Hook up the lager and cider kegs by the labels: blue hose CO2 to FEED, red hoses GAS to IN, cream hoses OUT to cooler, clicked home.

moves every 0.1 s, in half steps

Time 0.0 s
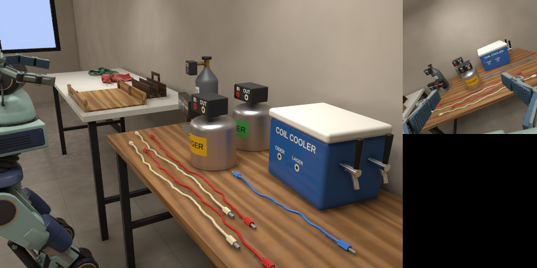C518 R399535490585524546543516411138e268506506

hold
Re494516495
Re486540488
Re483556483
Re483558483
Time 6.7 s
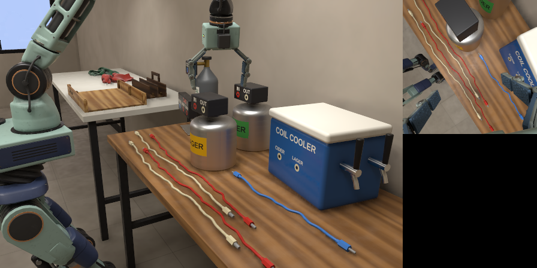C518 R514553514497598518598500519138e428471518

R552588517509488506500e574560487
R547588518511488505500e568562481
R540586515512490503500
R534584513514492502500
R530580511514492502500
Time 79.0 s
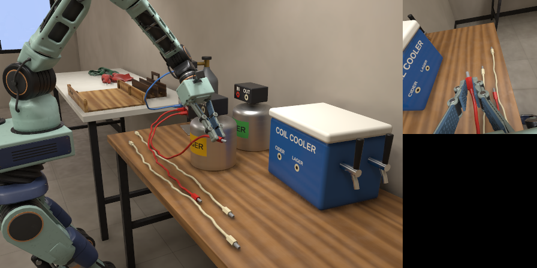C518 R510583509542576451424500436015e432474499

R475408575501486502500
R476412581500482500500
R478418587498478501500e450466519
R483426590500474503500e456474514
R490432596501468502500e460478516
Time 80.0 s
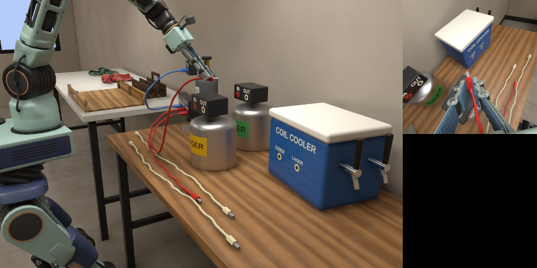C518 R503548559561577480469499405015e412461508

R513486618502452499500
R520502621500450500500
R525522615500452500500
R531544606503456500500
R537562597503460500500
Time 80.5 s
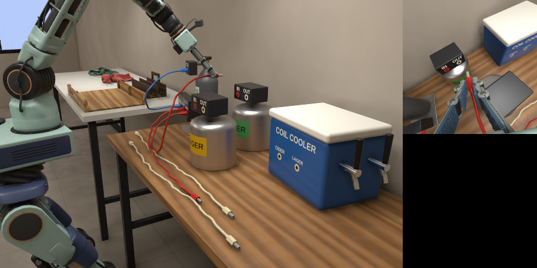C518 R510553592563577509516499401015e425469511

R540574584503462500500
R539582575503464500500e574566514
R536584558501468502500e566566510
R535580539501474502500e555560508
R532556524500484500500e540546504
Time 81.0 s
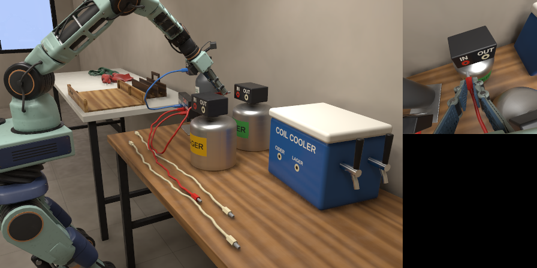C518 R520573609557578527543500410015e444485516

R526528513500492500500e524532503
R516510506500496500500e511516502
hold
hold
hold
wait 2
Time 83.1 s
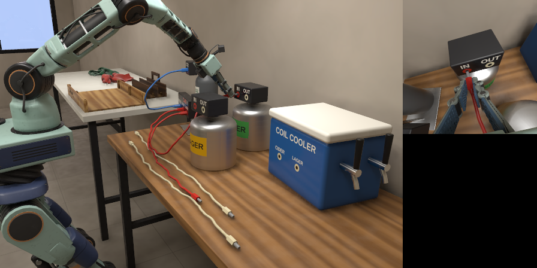C518 R527575611557577529545500411015e448492517

R508498504
R508500504
R511500505
R511500505
R511498505
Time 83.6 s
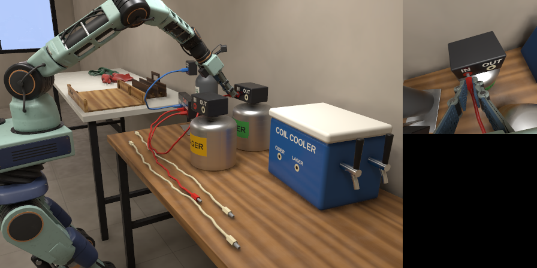C518 R529575612556578529545500411015e449494519

R512498506
R512498506
R511498505
R513500508
R516500508
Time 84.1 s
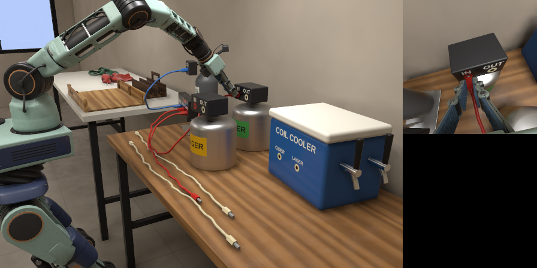C518 R530575613556578528545500411015e450496520

R516500508
R516500508
R515500507
R516500508
R520500510
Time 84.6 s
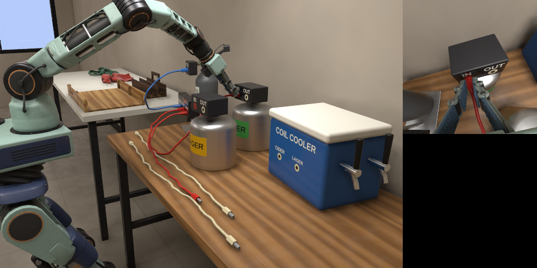C518 R531575614556578528545500411015e451497521

R523500511
R503504500500500500500
hold
hold
R507500495
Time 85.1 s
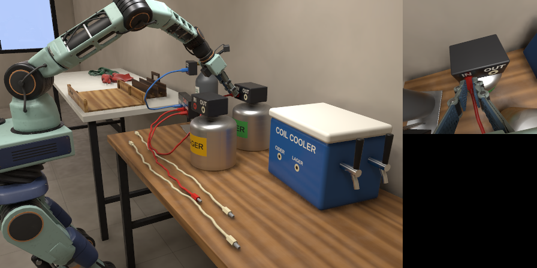C518 R531575615556578529546501411015e451496521

hold
hold
R504500492500502497500
hold
R503498490
hold
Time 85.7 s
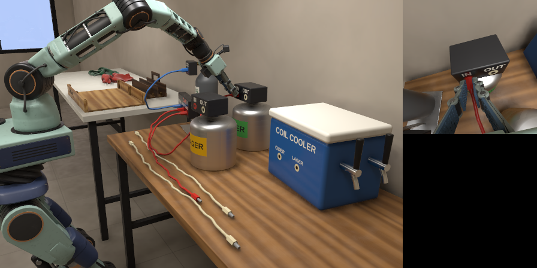C518 R531575615556577530546501411015e451496520

hold
R499498498500500500500
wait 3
R500500500
hold
hold
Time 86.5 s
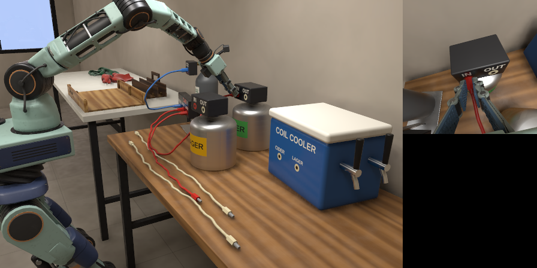C518 R531575615556577530546501411015e451496521

hold
R500500500500500500515
hold
hold
hold
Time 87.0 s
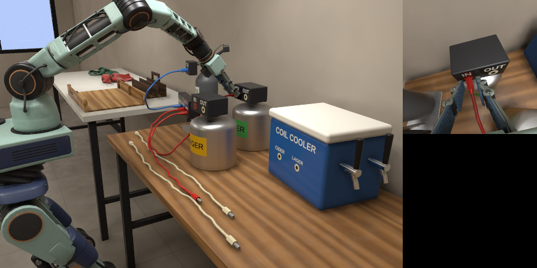C518 R531575615556577530546501411030e451496521

R499496498
R494486492
R486474483499504498500
R470454475498508501500
R457438467498514501500
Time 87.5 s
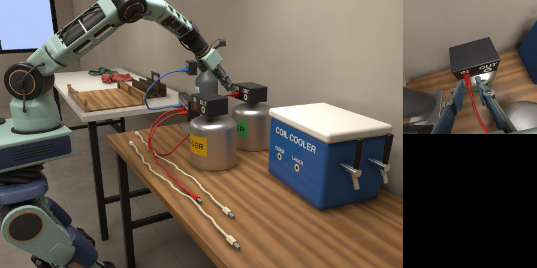C518 R527567611557577527542500409030e447491518

R449436443500522503500
R449448418498530504500
R452456402497536507500
R455464399497536507500
R453470393497538507500e438450468
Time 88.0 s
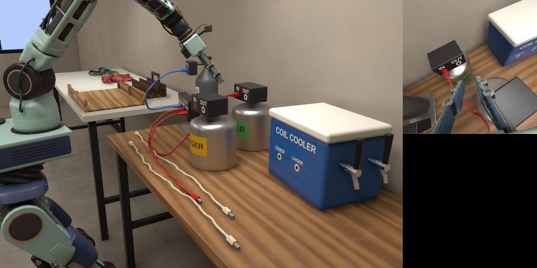C518 R513555587560580509515500401030e431473510

R451478393499538506500e437456471
R449486394500540507500
R446492396499542508500
R445498399499540508500
R445508399500540507500
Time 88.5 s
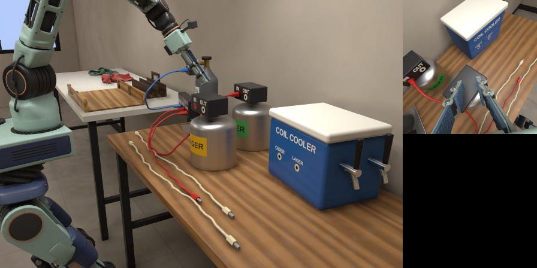C518 R499552559555583489478501402030e412461505

R447524398500540507500
R453542403500538507500e466488497
R462560409502536506500e493498493
R470574416501534504500
R474584425501530504500
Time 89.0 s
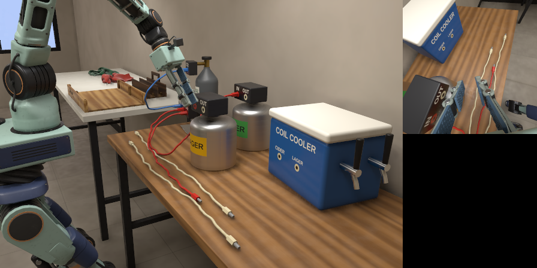C518 R488568534544586473447501415030e404458504

R478592432501526504500
R485596437502524503500
R488598442502522503500e568534478
R488600445502520503500e573542478
R489596447501520502500e568544481
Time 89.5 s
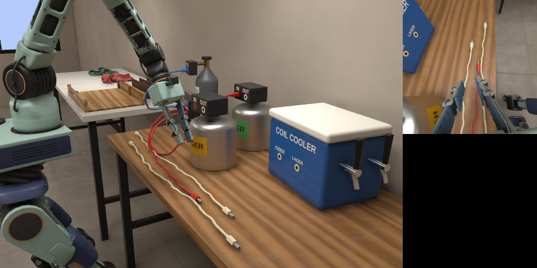C518 R485594518535587466430500428030e420466499

R491588453501518502500e563544485
R493578459501516502500e556542485
R497556472501510502500
R502534486502506499500
R504514495
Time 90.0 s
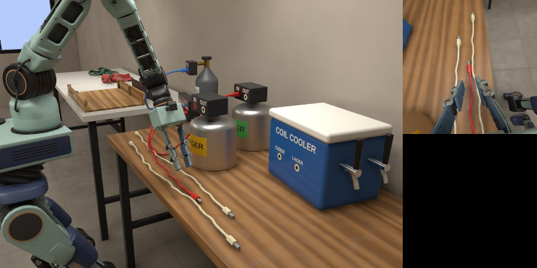C518 R484610510530588463423500437030e433476496

hold
R500498500
hold
R502502499
R507510493496504498500
R514520482492506496497
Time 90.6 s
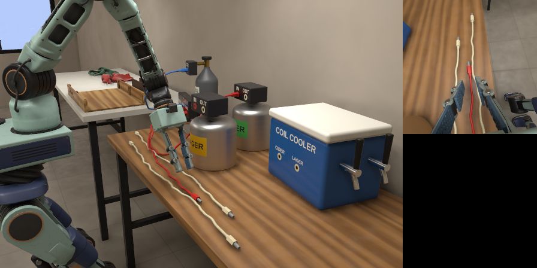C518 R485611509531587462422500437030e434477496

R523534474489510491500
R529544465485512489496
R532546465485512489500
R527544469489510491500
R517538478493506493500
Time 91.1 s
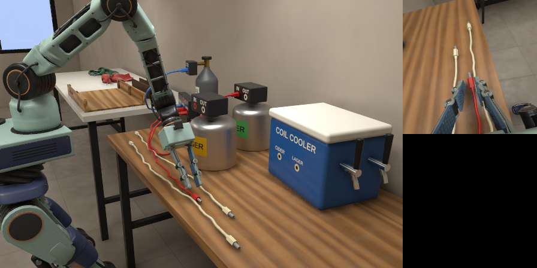C518 R492622501533580449416500446026e446490500

R509530489
R504520495e514522495
R502512499500500500496
R505506504
R510504507
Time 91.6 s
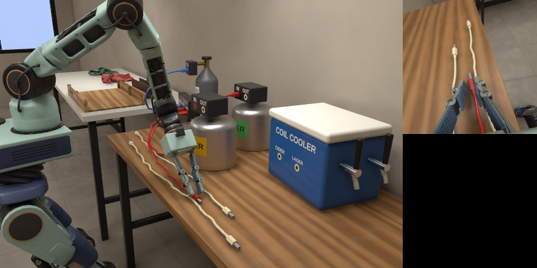C518 R494627499533578447415500447022e450495500

R514502510
R517502510
R515504511
R513508508
R508512504
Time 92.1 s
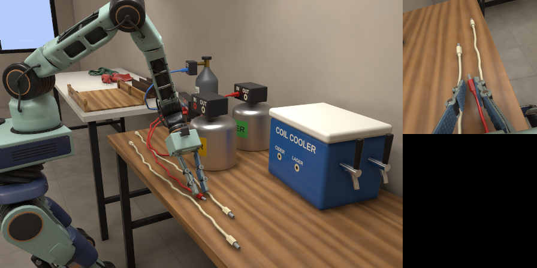C518 R497628501533578447415500447022e451497501

R505516504
hold
hold
hold
R498506501
R495504496
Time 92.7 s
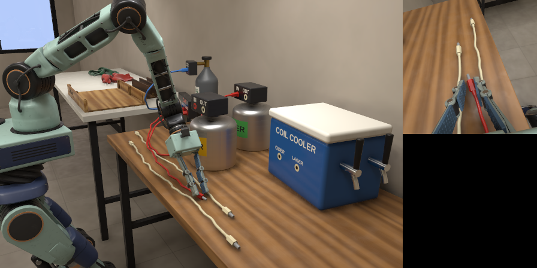C518 R497629501533578447415499447022e452498501

R495504496
R498502497
hold
R499502498
R499502498500500500479
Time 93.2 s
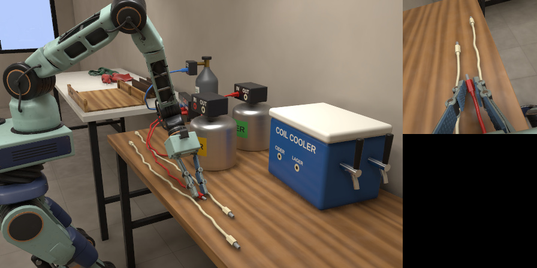C518 R496630501533578447415500447022e452498501

R500500500
hold
hold
hold
hold
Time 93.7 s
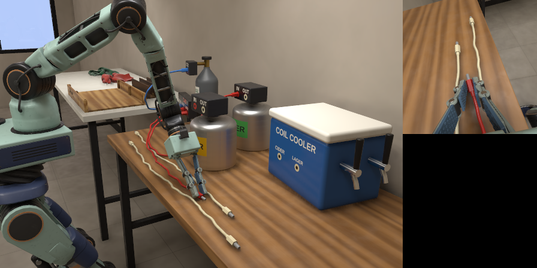C518 R496630501533578447415500447017e452498501

R500500500500500500514
R500500500500500500505
hold
hold
R497502502500496500500
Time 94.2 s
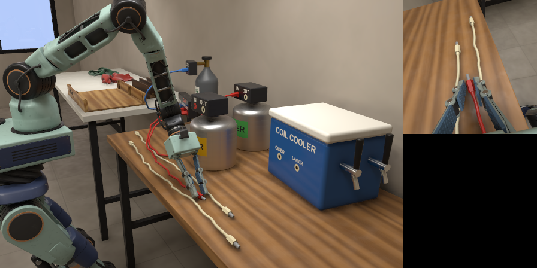C518 R496630501533578447416500446022e452498501

R495502506500488500500
R494500509500488500500
R496500505500494500500
hold
hold
R500500500500500500478
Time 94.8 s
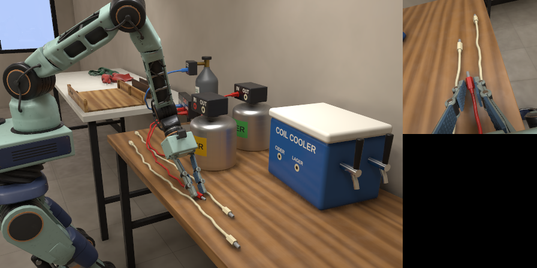C518 R495630502537578450419500441022e452497501

hold
hold
hold
hold
hold
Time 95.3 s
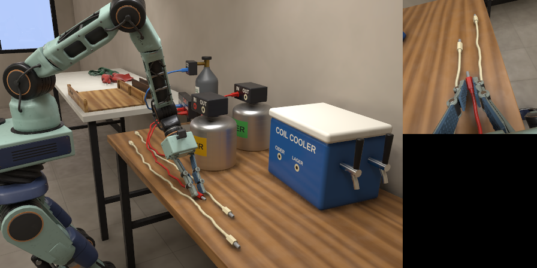C518 R495630502537578450419500441017e452497501

R500484500498496501500
R500464500498494501500
R499436506498490501500e463448492
R499414513497486502500e448432496
R499396523494484502500e437424508
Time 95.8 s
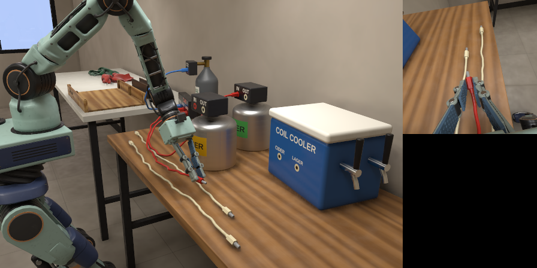C518 R495614504541578452425498434017e444486500

R500388537492484499500e431424520
R497386544490486497500e429432524
R496388550490486500500e427440525
R497390554490482500500e423444523
R496390560490478500500e417448522
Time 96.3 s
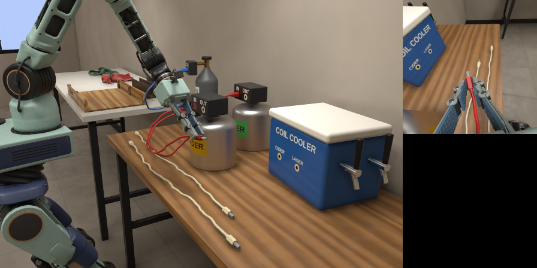C518 R494583517550573453437493422017e423468506

R492396565490470500500e412452518
R490404571491464501500e411456517
R487414578491456501500
R485426579491452504500
R483442576491450504500
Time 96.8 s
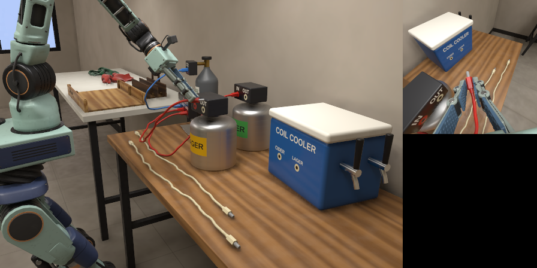C518 R490560537564570469471485405017e399456511

R483452576492448506500
R480472571492448506500
R477492568492448506500
R471522560492448506500
R468552552492450506500
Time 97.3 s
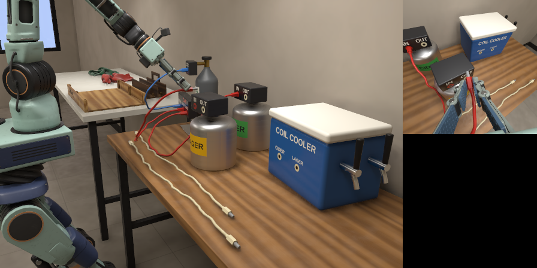C518 R484558556570572496519476405017e381453515

R471574538492456506500
R475584530493462507500
R486566522496472505500
R497540517498482504500
R501516509498490501500
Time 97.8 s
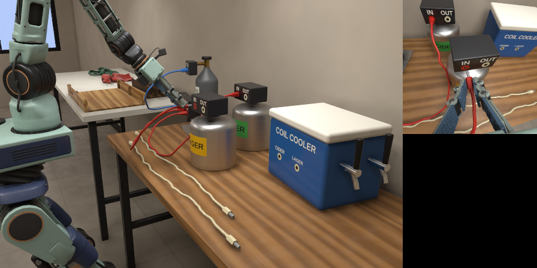C518 R479574562566575511545473415017e394455512

hold
hold
R500498500
hold
hold
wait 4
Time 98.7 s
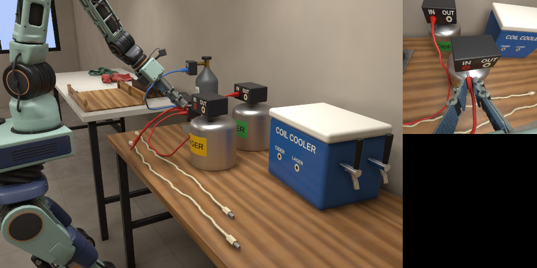C518 R480574562566574511546472415017e395455512

R503502500
R507502503500500503500
R509502506
R509502506e520506490
R509502506e520506490
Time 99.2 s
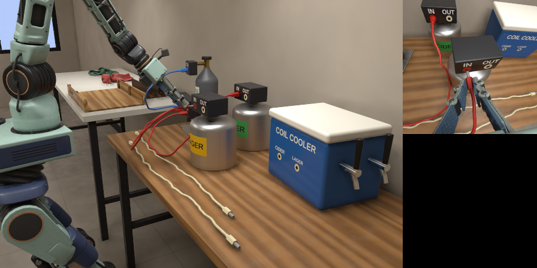C518 R481575563565575511546473415017e398456511

R511500505500498500500
R509500506
R509500506
R509500506
R509500506
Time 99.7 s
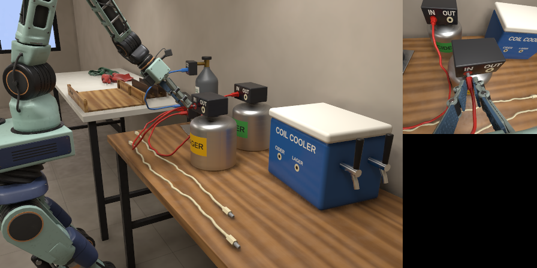C518 R484575565565575511547473416017e401457510

R511500505
R512500506
R513500508
R512500506
R515500507
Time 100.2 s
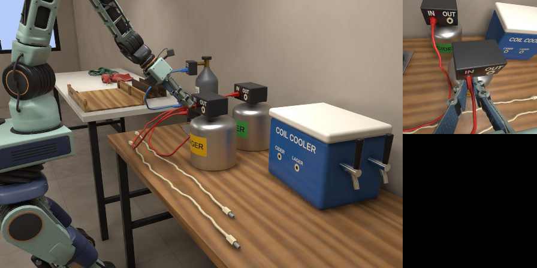C518 R486575566564576511547473416017e404458510

R516500508
R517500510
R517500510
R516500508
R517500510
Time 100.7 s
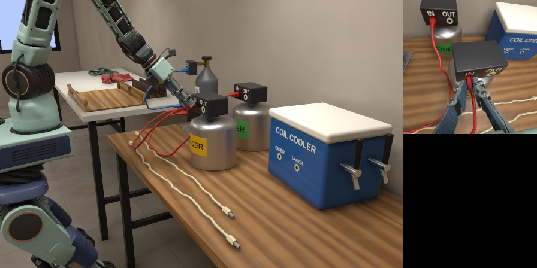C518 R487575566564576511546473416017e406459510

R520500510
R504502502500500500500
hold
hold
hold
hold
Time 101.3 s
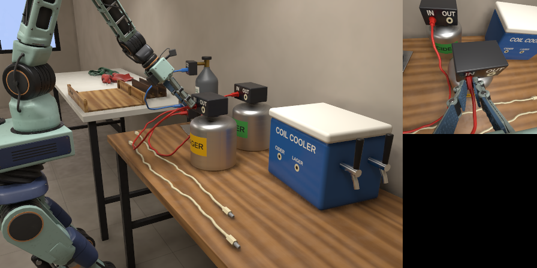C518 R487575566564576510546473416017e406459510

hold
R502500499502498496500
R499500498
hold
hold
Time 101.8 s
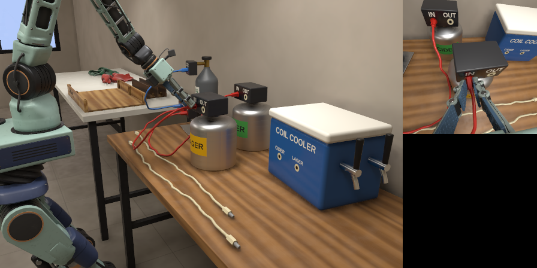C518 R487575566565575512547473416017e405458510

R499500498498500501515
R499500498500500500513
hold
hold
R496494501
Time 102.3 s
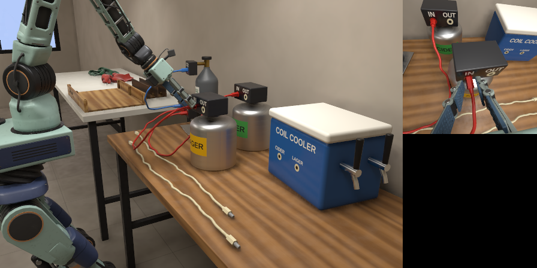C518 R486575566565575512547473416030e405458510

R487482499
R474466494501508502500
R461448486501518502500
R469454473504528502500
R500480451507540503500
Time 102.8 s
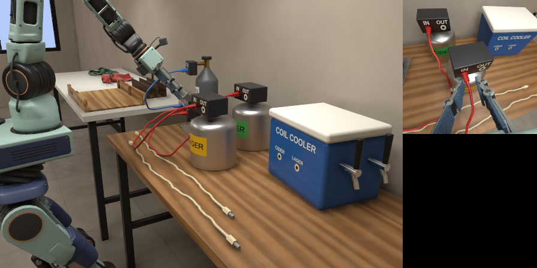C518 R480565563566575505537475410030e387454514

R528506436508548501500
R539526428508550501500
R538538426508552501500
R534548427509550499500e588524482
R530556425508550497500e589530483
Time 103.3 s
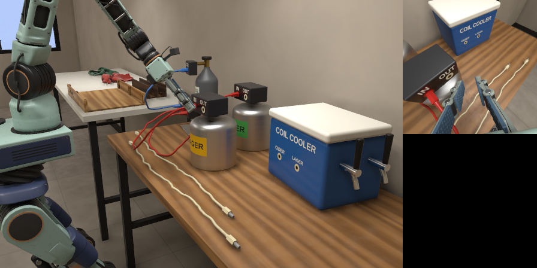C518 R489574542561577480488484402030e403458510

R526564420508552497500e588536486
R525566421508550494500e582540488
R526568415508550494500
R528568411507548495500
R530566412505546494500
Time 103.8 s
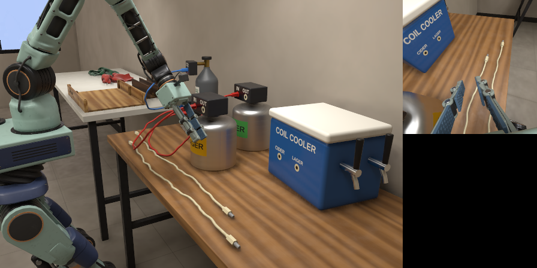C518 R497592519549577459444492418030e425469506

R533568408504546492500
R534566407504544492500e565556474
R533562412505540494500e557556469
R529556423504534495500e547552474
R523550442503528493500
